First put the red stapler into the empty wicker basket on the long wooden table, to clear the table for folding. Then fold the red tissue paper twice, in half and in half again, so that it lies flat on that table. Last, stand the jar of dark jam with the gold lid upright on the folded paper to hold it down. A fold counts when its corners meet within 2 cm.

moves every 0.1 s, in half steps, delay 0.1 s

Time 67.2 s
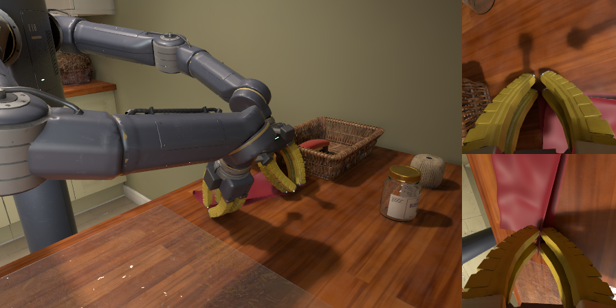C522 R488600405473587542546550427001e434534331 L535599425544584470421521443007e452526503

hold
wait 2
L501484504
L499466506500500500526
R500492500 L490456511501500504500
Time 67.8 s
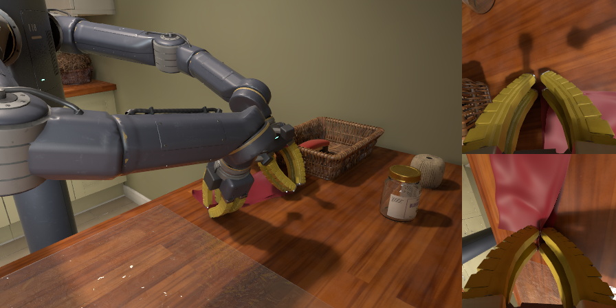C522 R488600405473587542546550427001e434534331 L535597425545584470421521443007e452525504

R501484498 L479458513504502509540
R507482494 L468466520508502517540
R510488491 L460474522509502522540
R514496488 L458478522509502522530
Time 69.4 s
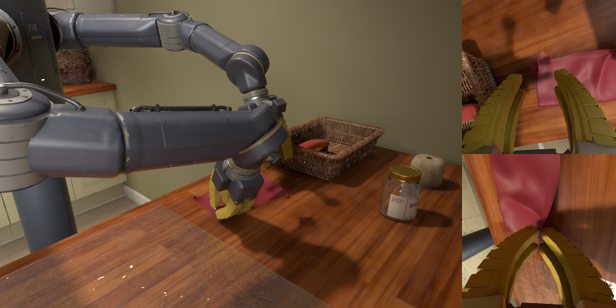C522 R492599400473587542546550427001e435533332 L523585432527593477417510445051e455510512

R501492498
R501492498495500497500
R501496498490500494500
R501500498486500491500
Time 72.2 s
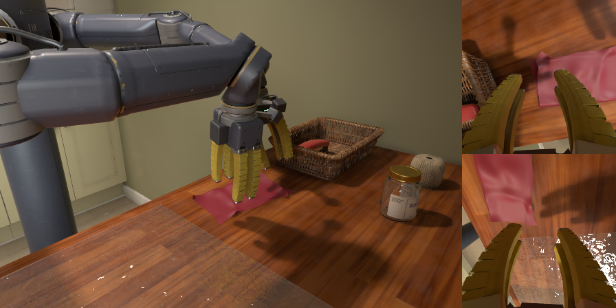C522 R498580391493599511553513416057e436520329 L523585432527593477417510445051e455510512

hold
R489510521498496499486 L513506485494500491460
R477520542493494496479 L526514471486500483460
R470524555488490493500 L529518468482500478460
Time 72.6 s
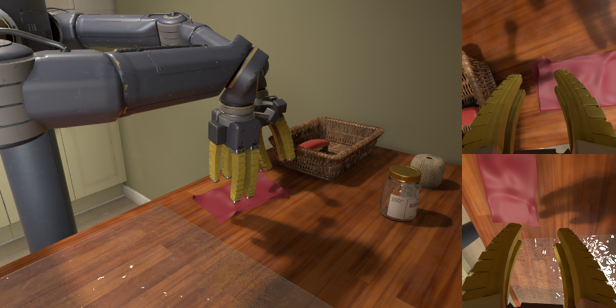C522 R496581395494599510555512417057e436520330 L525586430531591474417512445051e455511512

R469526559487488491500 L530516470480500476500
R469534559490488492500 L527516467480500476464
R471542552493492496500 L527520469483500479500
R478554538495496497500 L525528474491500488500
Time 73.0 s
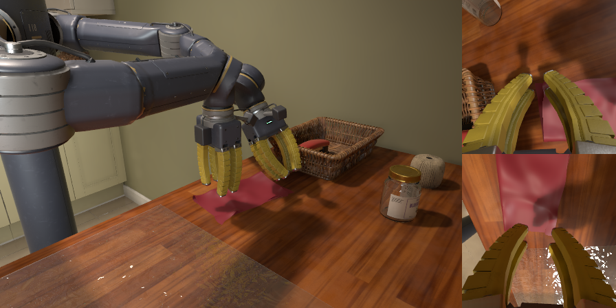C522 R490588407499600501561501421037e441523334 L531589423545581462420518443014e455518513

R488558526 L520534479
R495548512 L509532487
R497532503 L503524497
R498518500 L502514501
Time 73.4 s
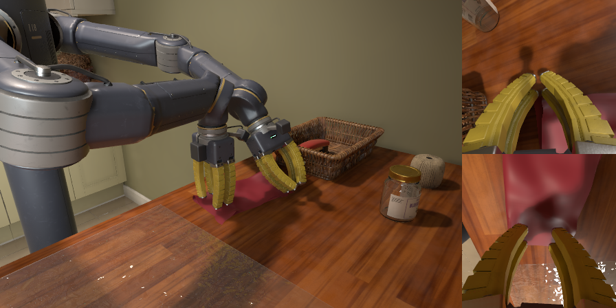C522 R487599412500600499562499422037e443529338 L534596419548578460420519443005e453526507

R500512500 L500510500
L500510500500500500508
L502508501
L505504503
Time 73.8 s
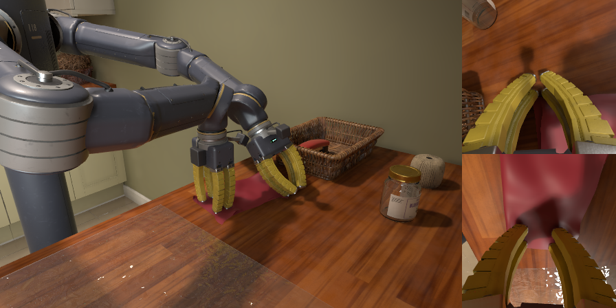C522 R487601412500600500562500422037e443531338 L535598420548578460421519442005e452528506

L508502508
L513502509
L513504509
L513504509
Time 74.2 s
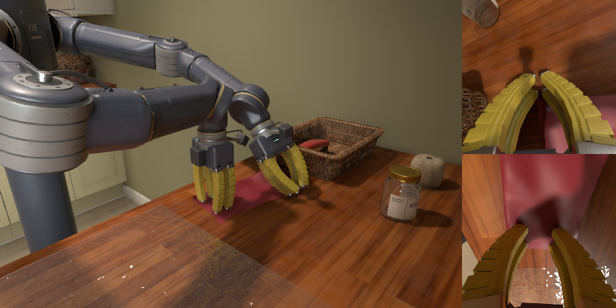C522 R487601412500600500562500422037e443531338 L537598421548578460420519443006e452529506

L513502511
L513502509
L513502511
L513504511
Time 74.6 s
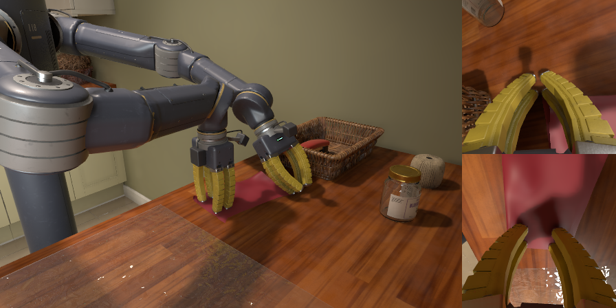C522 R487601412500600500562500422037e443531338 L539598423548578460420519442006e452530506

L511504510
hold
L503502503
L502502501
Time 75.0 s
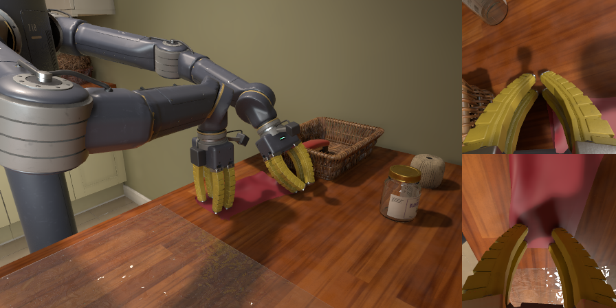C522 R487601412500600500562500422037e443531338 L541598424548578460420519442006e451530505

hold
hold
L500490502
L499478502500500500510
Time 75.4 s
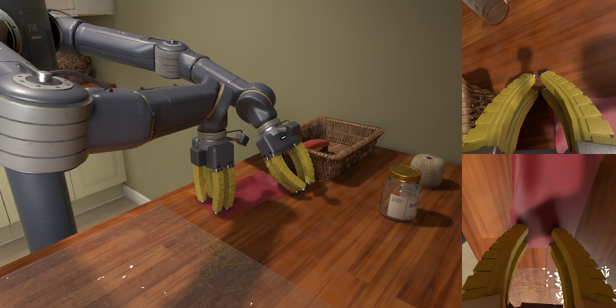C522 R487601412500600500562500422037e443531338 L541598425548578460421519442006e451530505

L493464504503500503506
L485456508506500507528
L472460511512500514500
L462470513515500521537
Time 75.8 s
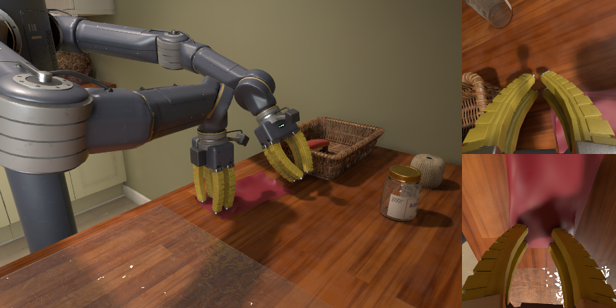C522 R487601412500600500562500422037e443531338 L538590426545581463420518443013e453524509

L458478512515500519500
L460484512512502516500
L475492508507500511500
hold
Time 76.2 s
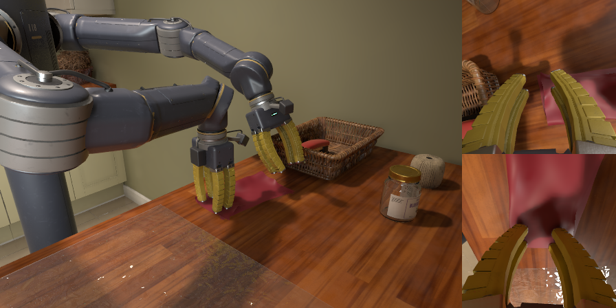C522 R487601412500600500562500422037e443531338 L530585429535589471418514445044e454515510

hold
hold
hold
hold
R500484500 L503474512
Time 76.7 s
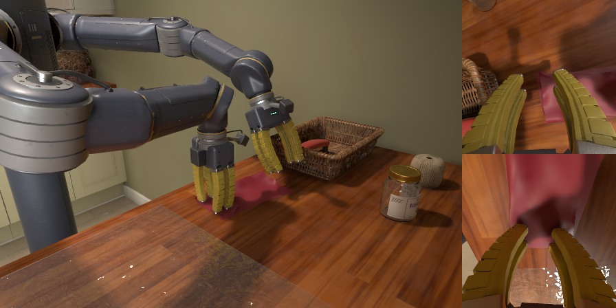C522 R487601412500600500562500422037e443531338 L530586429534590471418513444046e454514510

R500466500500498500500 L505446528
R502460501500488500500 L509428547
R503464505500476500508 L510424559
R504470507500470500500 L512432575
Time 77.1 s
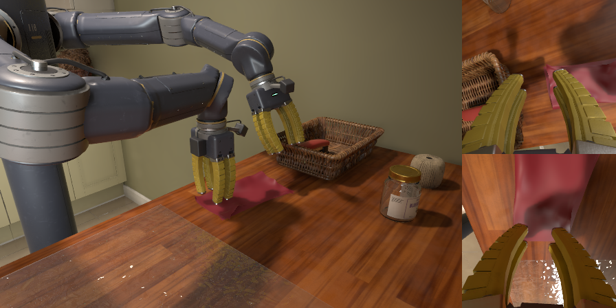C522 R487594412500600500567500426037e443528338 L531574436534589471418513444046e456507516

R504478509500466502514 L513444589
R507484513500466500500 L517458597
R507486513500466500510 L517468597
R507488513500464500500 L515476589
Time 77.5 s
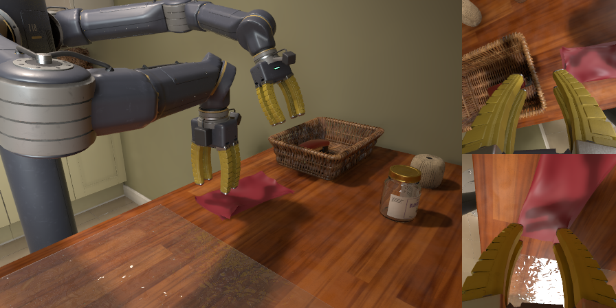C522 R488590414500600500584500445056e445526339 L534562456534589471418513444046e456498534

R507492513500464500504 L513484573
R508494515498466500500 L508490541
R506494515500466500504 L501496512
R508496515500464500500
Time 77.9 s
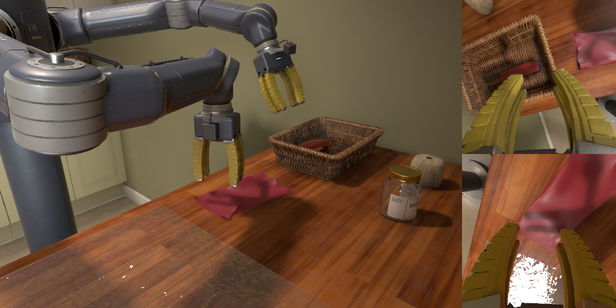C522 R490588418500600500595500470067e448527342 L536559469534589471418513444046e455495546

R507498513500464500505
R508498515500466500500
R510498514500466500504
R510500514500466500500
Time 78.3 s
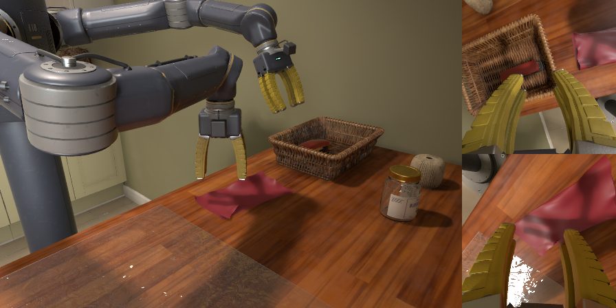C522 R492587421500600500600500497078e450528345 L536559469534590471418513444046e455495546

R510500514500464500505
R510500514500464500500
R512502514500466500503
R512502514500466500500
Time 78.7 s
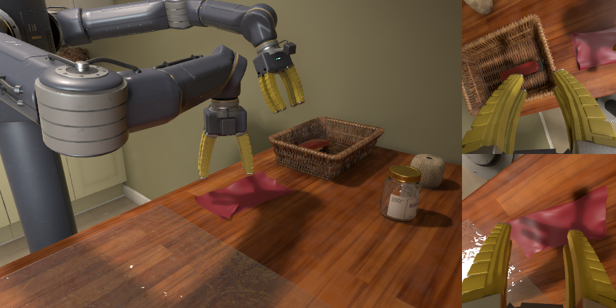C522 R494587424500600500597500524088e452530348 L536559468534590471418513444046e455495546

R512502514500466500500
R514504515500466500500
R516504517500466500500
R518504516500468498500
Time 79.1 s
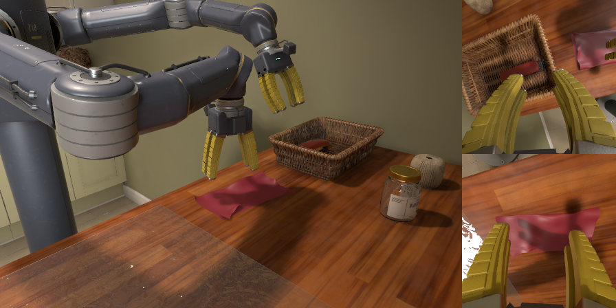C522 R497588427499600500587501549089e454532352 L536559468534590471418513444046e455495546

R517506512501474498500
R510506508502484500500
hold
hold
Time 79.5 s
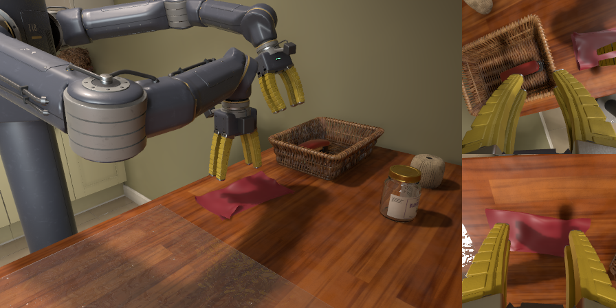C522 R500589429500600500578500563089e456534355 L536559468534590471418513444046e455495546

hold
R506500472495494495469e488506486
R511502444492486492460
R513506427489478488500
R514506423486474485500
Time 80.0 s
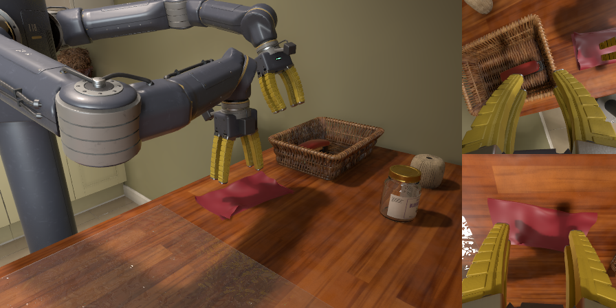C522 R501589423503600497575499567089e453535352 L536559468534590471418513444046e455495546

R515508418486474483500
R515514418488478484500
R511526442494486491500
R505538468
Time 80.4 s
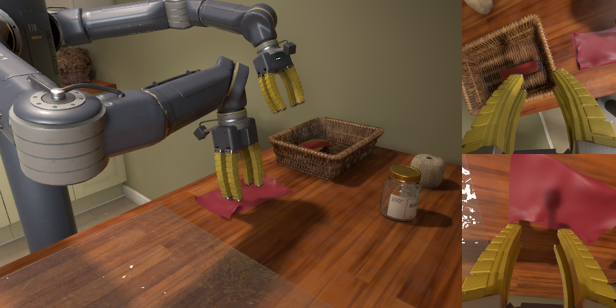C522 R504591405516598489561499580051e445537342 L536559468534589471418513444046e455495546

R503528485
hold
hold
hold
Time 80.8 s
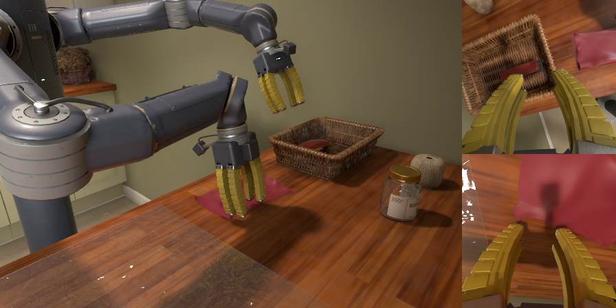C522 R505596401517598489559499581051e442539340 L536559468534590471418513444046e455495546

R501508504
R503516505
R503518503
R500514500
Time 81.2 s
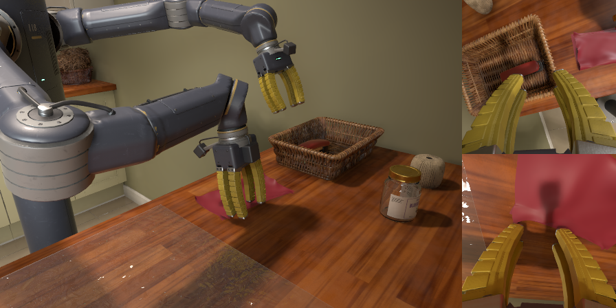C522 R506598402517598489559499581051e442540340 L536559468534590471418513444046e455495546

hold
R500502500500502500500
R498500499500508500500
R494500499500512500500
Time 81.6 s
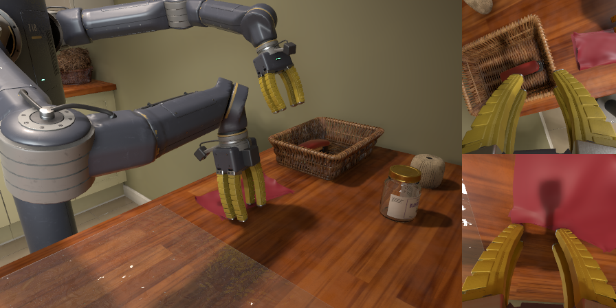C522 R506600402517598489560499580051e442541341 L536559468534590471418513444046e455495546

R494500499500512500500
R494500499500512500500
R496500501500510500500
R498498500
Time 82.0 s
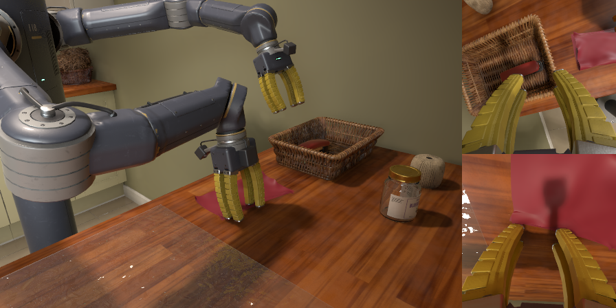C522 R504600402516598487567499574051e442541341 L536559468534590471418513444046e455495546

R498486500
R499472504500500500503
R497464523500502502500
R494466543503504505518
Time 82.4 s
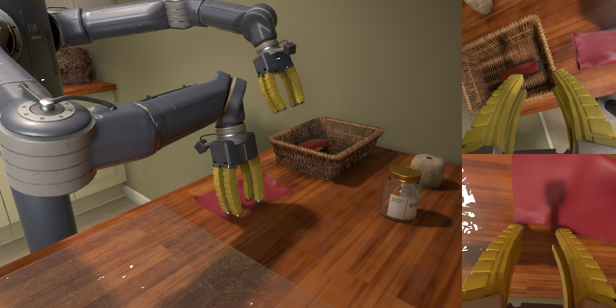C522 R504596403516598487568499573051e443539341 L536559468534590471418513444046e455495546

R492480560508508508500
R490494570511512512533
R489502575514514515500
R489502573514514515515
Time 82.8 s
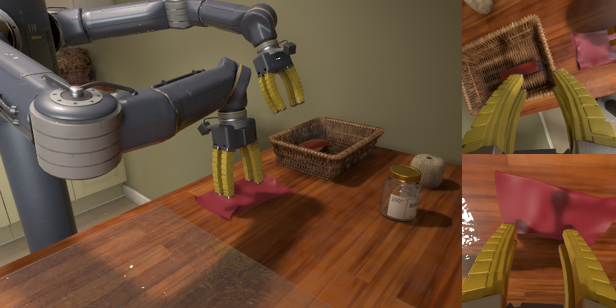C522 R502592416508599492573499568079e449537347 L536559468534590471418513444046e455495546

R490500562511510512500e523510536
R492500551508506506500
R497502530505504503500
hold
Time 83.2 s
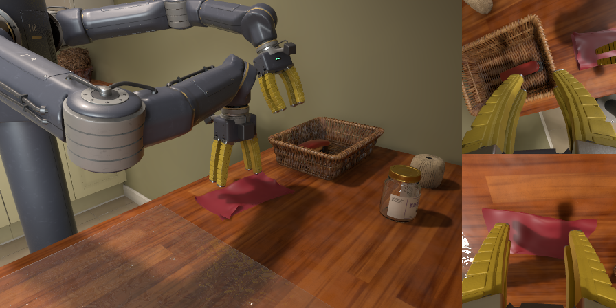C522 R500592429501600499578500563088e455538355 L536559468534590471418513444046e455495546

R500500500
hold
R499500496500498500463
R505500476497494497500
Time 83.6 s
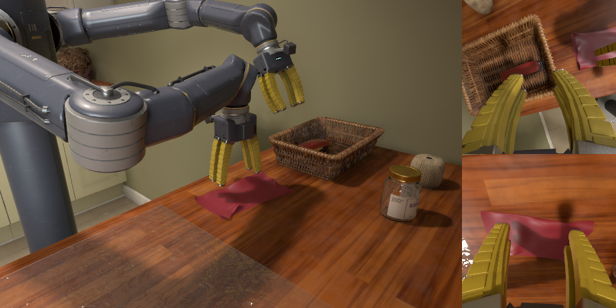C522 R500592429500600500578500563088e455538356 L536559468534590471418513444046e455495546

R510500454492488494460
R512498439489482488500
R513498435488478484467
R514498429488476484500
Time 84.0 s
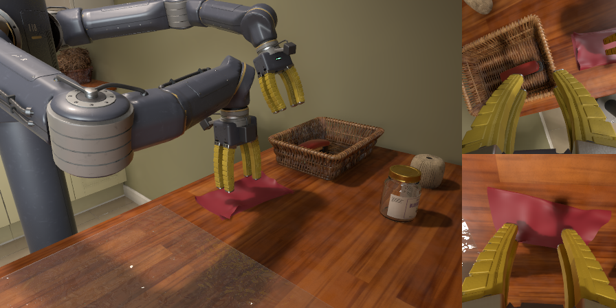C522 R502592419507600494571499571061e452538351 L536559468534590471418513444046e455495546

R516502428487476487500
R514516437491484490500
R510530448497494495500
R507532468
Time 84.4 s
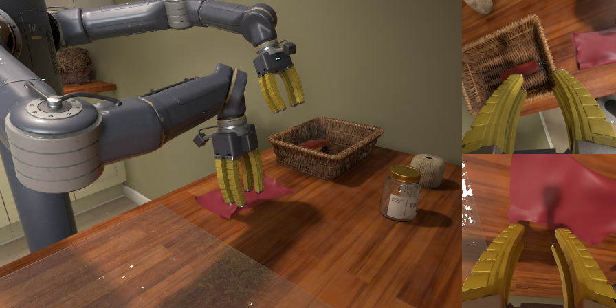C522 R505594404517598489560499580049e444539342 L536559469534589471418513444046e455495546

R502528489
R500520498
R500514500
hold
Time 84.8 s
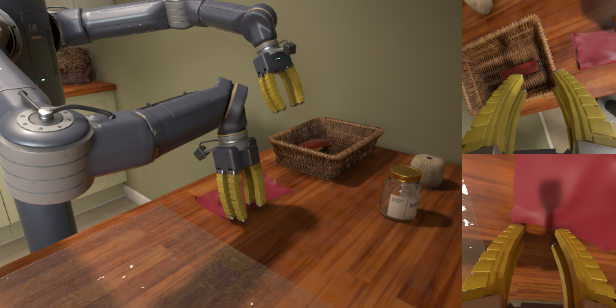C522 R505600402517598489560499580049e442542341 L536559468534590471418513444046e455495546

R500500500498500500509
R498500499498502500500
R498500499500504500500
R496500499500506500500
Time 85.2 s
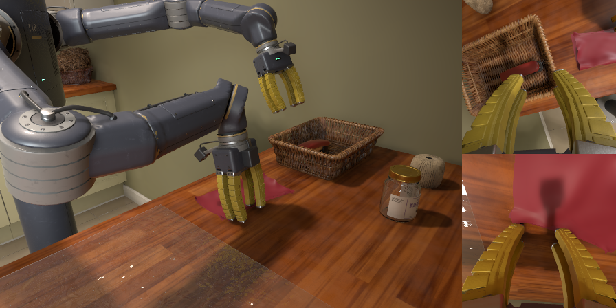C522 R505600401517598488561499580049e442542341 L536559468534590471418513444046e455495546

R496500499500510500500
R494500499500510500500
R493500498500510500500
R495498497500508500500
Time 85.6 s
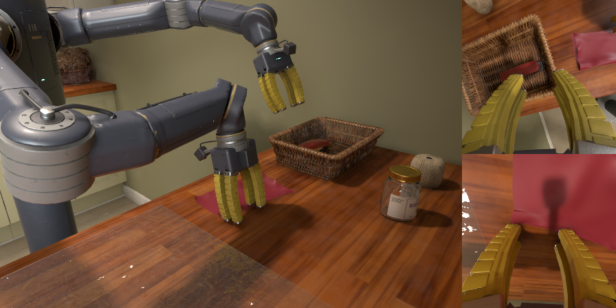C522 R504600401516598487566499575059e442541341 L536559468534590471418513444046e455495546

R498498499500504500500
R498500500500502500500
hold
hold
R500486500
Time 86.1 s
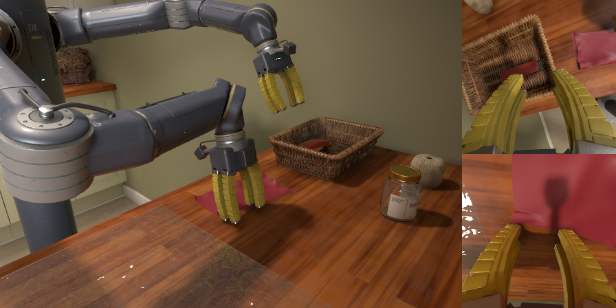C522 R504600401516598486568499573059e442541340 L536559468534590471418513444046e455495546

R499470504500500500503
R497462523502502501500
R496464542505504505514
R494478559509508510500
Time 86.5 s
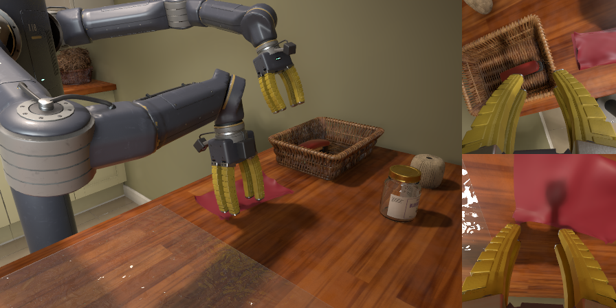C522 R503595403516598487569499573059e443538341 L536559468534590471418513444046e455495546

R491494572512512514523
R490502577513514513500e534510545
R489502575513512513505
R491502566511510512500
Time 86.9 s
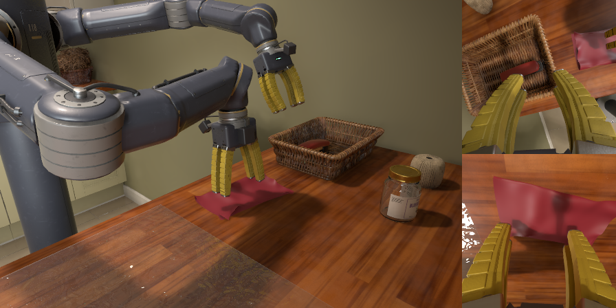C522 R501592418506600494575499567086e451538349 L536559468534590471418513444046e455495546

R495500555508506508500
R497500530
R498500509
R500502500500502500500
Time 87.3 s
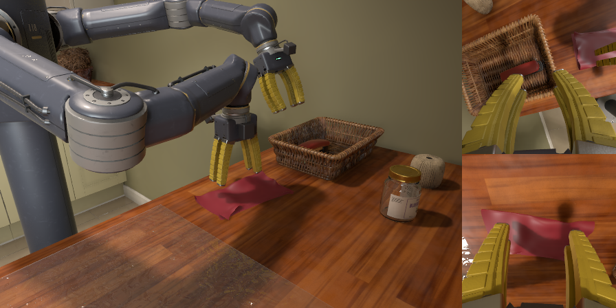C522 R500592429500600500578500563089e455538356 L536559469534590471418513444046e455495546

hold
R500500500
R500502500
R500522500
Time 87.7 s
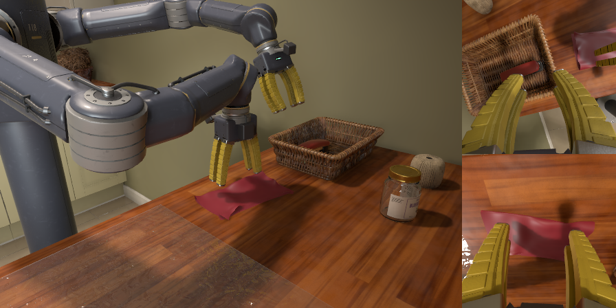C522 R500592429500600500578500562089e455538356 L536559468534590471418513444046e455495546

R500540500
R500540500
R500530500
R500518500
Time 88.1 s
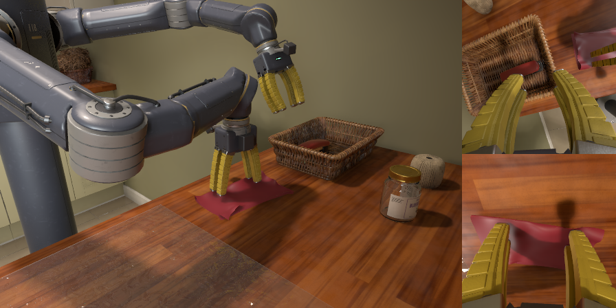C522 R500600429500600500578500562089e454542357 L536559468534590471418513444046e455495546

R500510500
R500504500
hold
R499504504500510500500
